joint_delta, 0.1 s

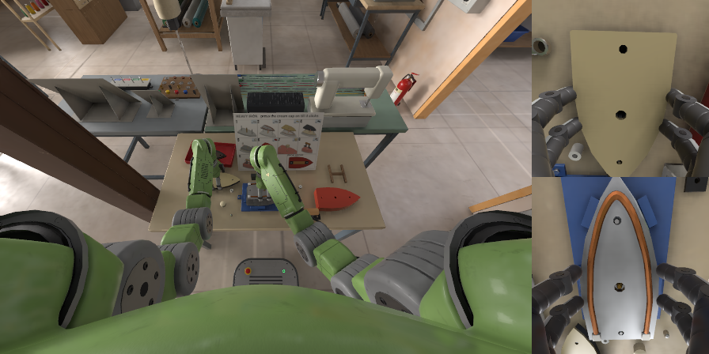R joints -29 -1 33 74 130 134 -22, 455 6 92, 1 -1 -100, -100 -2 -1, 74, tips 19 -46 147, 18 44 147, -18 47 147, -18 -49 147. L joints 6 11 24 58 143 113 -42, 543 245 23, 0 0 -100, 100 2 0, 86, tips 19 52 147, 18 -50 147, -18 -48 147, -18 50 147. Torso joints 847. Base. Head 0 60. Camera 101 1 826, 50 0 -87, 0 -100 0

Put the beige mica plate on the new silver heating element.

R500499501501499502499485t500517498i500475496m500470496r500532496 L501498505502496508495486t500486499i500523498m500523498r500476498 E500499
